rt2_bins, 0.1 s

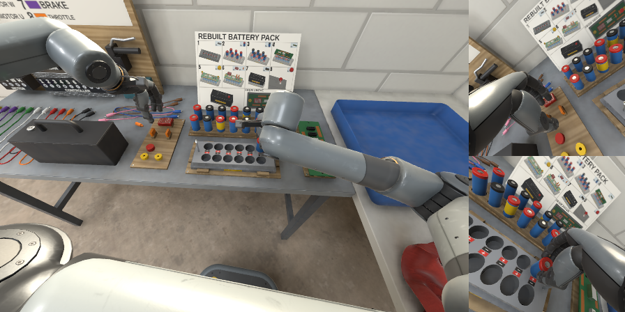R 529 -15 80, 0 -1 -100, 100 9 0, 25, tips 16 26 124, 25 67 125, 6 67 124, -14 42 56. L 514 325 163, 0 0 -100, -100 -9 0, 38, tips 17 -19 124, 26 -73 125, 6 -74 124, -13 -41 67. Base. Head 9 52. Camera 125 12 495, 61 10 -78, 16 -99 0

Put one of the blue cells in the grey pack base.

0 128 128 128 128 128 128 183 128 128 128 128 129 128 128 128 128 128 128 128 128 128 128 128 128 128 154 128 128 128 128 128 128 128 128 128 128 128 128 128 128 128 128 128
